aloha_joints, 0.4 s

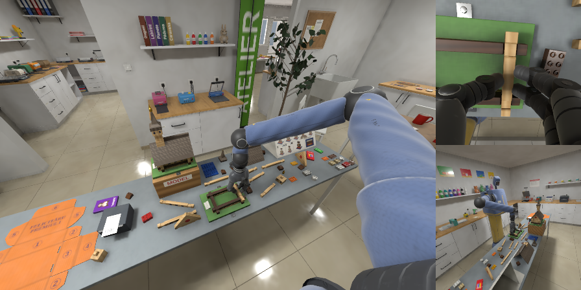R joints 97 45 -118 121 -70 -10 -116, 614 -251 62, 2 -5 -100, 18 -98 5, 10, tips 0 -17 175, 15 16 177, -15 15 177. Torso joints 690. Base. Camera 141 -26 779, 77 -18 -61, -23 -97 0
[1.695, 0.780, -2.065, 2.116, -1.219, -0.167, -2.028, 0.07, 0.000, -0.017, 0.175, 0.015, 0.016, 0.177, -0.015, 0.015, 0.177, 0.690, 0.000, 0.000, 0.000]

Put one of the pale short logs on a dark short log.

[1.695, 0.780, -2.065, 2.116, -1.219, -0.167, -2.028, 0.12, 0.000, -0.022, 0.176, 0.015, 0.020, 0.178, -0.015, 0.020, 0.178, 0.690, 0.000, 0.000, 0.000]
